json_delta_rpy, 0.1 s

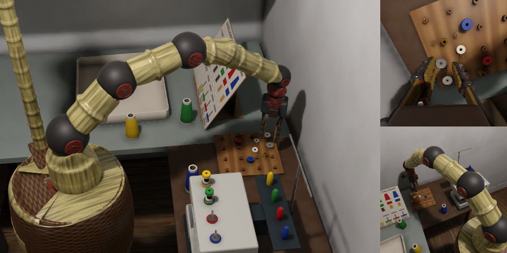R 780 -6 85, -2 0 -100, -78 63 2, 35. Base. Camera -168 -1185 1521, 33 65 -69, 89 -46 0

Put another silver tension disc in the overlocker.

{"arm": {"position": {"x": 1.2, "y": 1.3, "z": -9.6}, "rotation": {"roll": 0.2, "pitch": 0.0, "yaw": 0.5}}}
